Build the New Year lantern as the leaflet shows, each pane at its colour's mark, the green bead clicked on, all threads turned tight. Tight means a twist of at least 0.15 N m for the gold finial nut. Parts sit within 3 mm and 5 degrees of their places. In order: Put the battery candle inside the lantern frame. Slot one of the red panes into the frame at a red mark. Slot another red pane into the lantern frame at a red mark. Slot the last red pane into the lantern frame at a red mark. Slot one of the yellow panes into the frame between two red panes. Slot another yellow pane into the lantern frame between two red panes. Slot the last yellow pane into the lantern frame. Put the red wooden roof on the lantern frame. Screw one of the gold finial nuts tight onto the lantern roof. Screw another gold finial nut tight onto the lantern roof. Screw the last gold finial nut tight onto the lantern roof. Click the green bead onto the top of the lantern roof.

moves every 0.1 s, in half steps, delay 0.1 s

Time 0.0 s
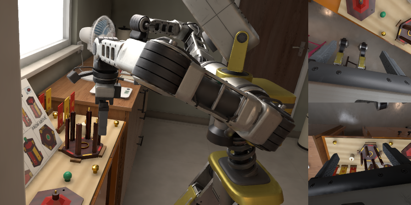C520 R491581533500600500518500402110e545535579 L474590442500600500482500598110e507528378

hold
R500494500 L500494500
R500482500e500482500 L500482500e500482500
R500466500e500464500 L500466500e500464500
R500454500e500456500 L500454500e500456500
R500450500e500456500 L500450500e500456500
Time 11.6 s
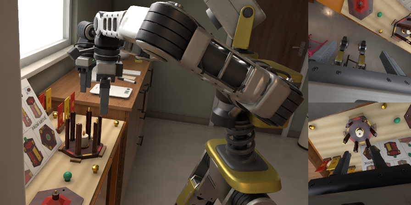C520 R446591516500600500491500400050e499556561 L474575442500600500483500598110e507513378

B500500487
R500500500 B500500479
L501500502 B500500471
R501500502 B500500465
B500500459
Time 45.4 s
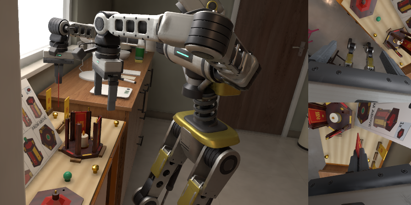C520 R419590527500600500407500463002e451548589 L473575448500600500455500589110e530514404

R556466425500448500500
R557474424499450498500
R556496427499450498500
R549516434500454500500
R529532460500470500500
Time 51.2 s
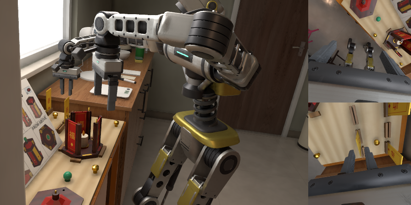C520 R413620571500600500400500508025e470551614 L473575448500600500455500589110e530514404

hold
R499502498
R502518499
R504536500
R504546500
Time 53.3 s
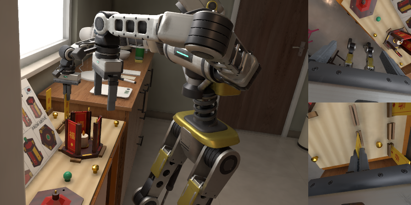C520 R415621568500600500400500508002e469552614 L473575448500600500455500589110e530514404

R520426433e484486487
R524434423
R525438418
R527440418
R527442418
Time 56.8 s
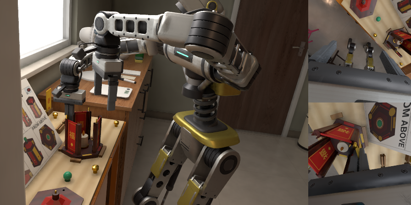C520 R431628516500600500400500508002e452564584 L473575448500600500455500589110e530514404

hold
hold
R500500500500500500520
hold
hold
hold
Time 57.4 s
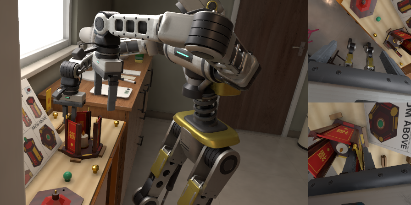C520 R431628516500600500400500508022e452564584 L473575448500600500455500589110e530514404

hold
hold
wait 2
R500456500500502500503
R494416502500510500500
R478426515500546500500
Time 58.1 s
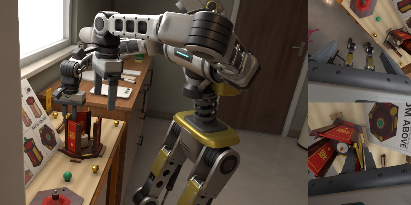C520 R431622516500600500400500510025e452561585 L473575448500600500455500589110e530514404

R460460529500582500500
R449480538500596500500e504488516
R446488542500598500500e503488514
R446492542500598500500e502490510
R443496541500598500500
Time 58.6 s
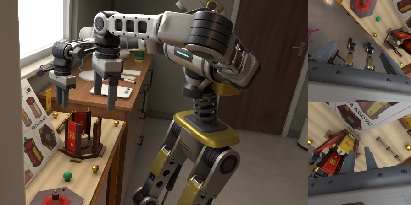C520 R419613525500600500437500578025e453557589 L473575448500600500455500589110e530514404

R443496541500600500500
R444498543500600500500
R446498542501598502500
R445498540503598501500
R443500541502598499500
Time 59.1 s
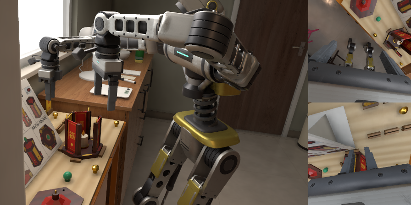C520 R404612537500600500527500596025e453557589 L473575448500600500455500589110e530514404

R443500541500598500500
R445500540501598502500
R446502542501598502500
R445506540500598500500
R449514538500594500500
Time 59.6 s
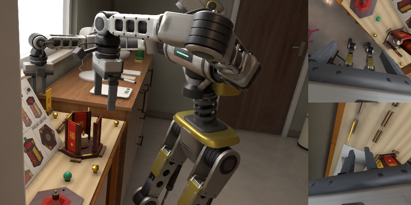C520 R388612548500600500594500535025e450557583 L473575448500600500455500589110e530514404

R465532525501566502500
R483542511501534502500
R495530504500514500500
R499512503
hold
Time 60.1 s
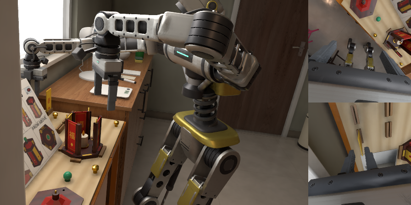C520 R382619553500600499600500492025e449559579 L473575448500600500455500589110e530514404

hold
R502518499
R504536500
R504546498500498500500
R502548499
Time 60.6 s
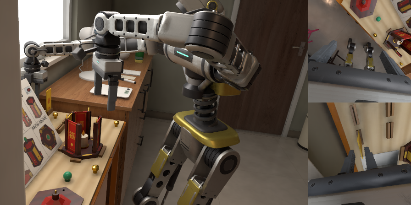C520 R382625553500600500600500492025e450562578 L473575448500600500455500589110e530514404

R502538499
R500526500
R500512500
hold
hold
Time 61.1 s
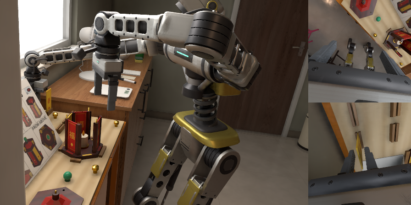C520 R383632553500600499600500493025e450565576 L473575448500600500455500589110e530514404

R500500500
R500500500500500500475
hold
hold
hold
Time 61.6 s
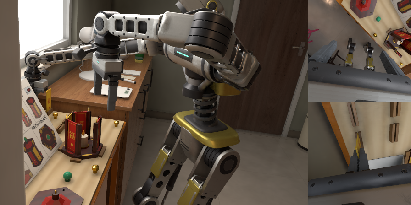C520 R383632553500600499600500493002e450565576 L473575448500600500455500589110e530514404

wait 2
R500470500
R504438498500498500500
R522424491500488500500
R545426484500476500500
R564434476500470500500
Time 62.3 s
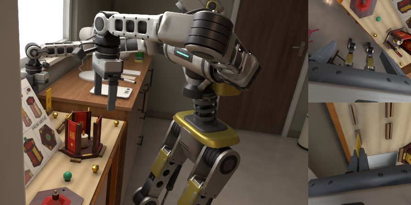C520 R386620552500600500600500499002e452559585 L473575448500600500455500589110e530514404

R575444473499466498500
R581450471501466497500
R583452470499466498500
R582454468499466498500
R584456467499464498500
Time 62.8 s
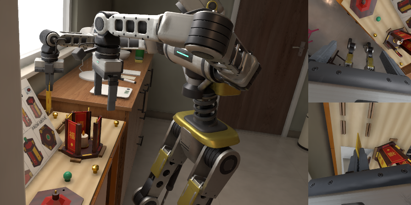C520 R407604544499600500595501530002e457555598 L473575448500600500455500589110e530514404

R584458467500464500500
R585458469499466498500
R587458469499466498500e503486507
R586460467499466498500e498482501
R586462467501466497500
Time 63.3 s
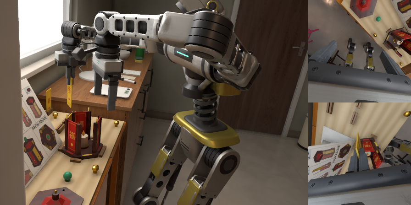C520 R430593536499600500580501560002e458551601 L473575448500600500455500589110e530514404

R588466466501464497500
R588476466499464498500
R582492468499468498500
R552514479500480500500
R520530492500492500500
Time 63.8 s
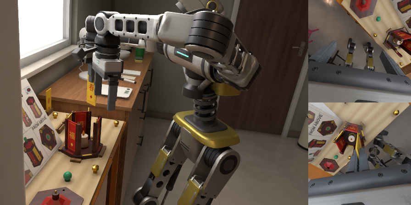C520 R453587527500600500558500581002e455551596 L473575448500600500455500589110e530514404

R504524498
hold
hold
hold
R498510501
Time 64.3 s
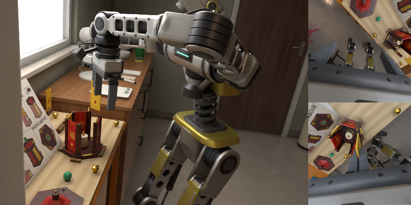C520 R454591527500600500557500582002e456552597 L473575448500600500455500589110e530514404

R496520502500498500500
R498522501
R500520500
R500518500
R500516500
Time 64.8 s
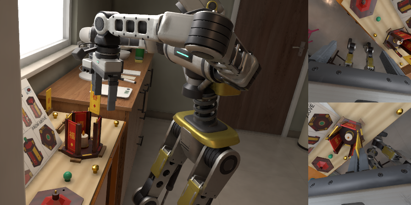C520 R454596527500600500556500583002e457554598 L473575448500600500455500589110e530514404

R500510500
hold
hold
R500522500
R500550500
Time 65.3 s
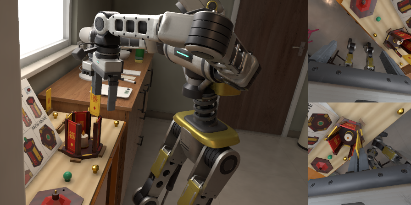C520 R454599527500600500556500583002e457555598 L473575448500600500455500589110e530514404

R500574500
R500590500
R499596498
R499588498
R499564498498500501500
